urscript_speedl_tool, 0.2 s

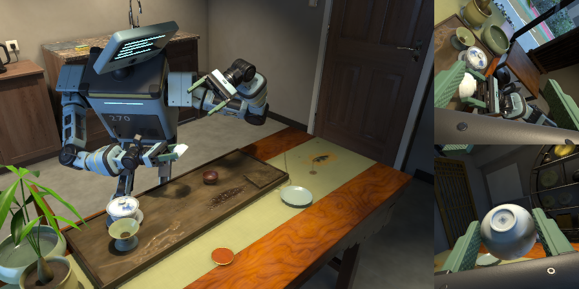R -137 602 1050, 89 -33 -31, -33 0 -94, 62. L -57 430 1092, -73 34 -59, -66 -59 46, 96. Camera 799, 0 48 88, 100 0 0

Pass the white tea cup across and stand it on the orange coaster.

speedl(in_tool([0.122, 0.013, -0.021, 0.05, 0.67, -0.02]), a=5) # right
rq_move(135) # right
speedl(in_tool([-0.023, 0.006, 0.085, -0.32, -0.13, -0.58]), a=5) # left
rq_move(32) # left
